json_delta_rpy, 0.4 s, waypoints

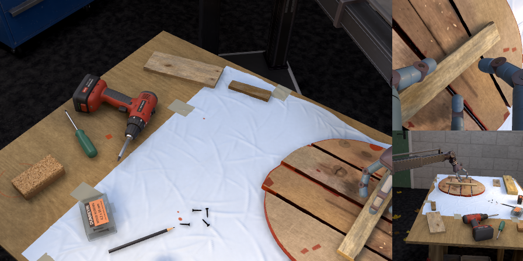R 1024 18 72, 35 -36 -86, -32 -91 26, 63, tips 0 -39 147, 34 19 146, -35 20 147. Camera 1500 -462 918, -66 9 -75, 13 99 0

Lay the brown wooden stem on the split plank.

{"arm": {"position": {"x": -101.6, "y": -39.0, "z": -9.0}, "rotation": {"roll": 3.7, "pitch": 9.3, "yaw": 21.6}, "thumb": {"thumb_x": 0.0, "thumb_y": 1.0, "thumb_z": 0.0}, "index": {"index_x": -0.5, "index_y": 0.1, "index_z": -0.5}, "middle": {"middle_x": 1.0, "middle_y": -1.0, "middle_z": 0.0}}}
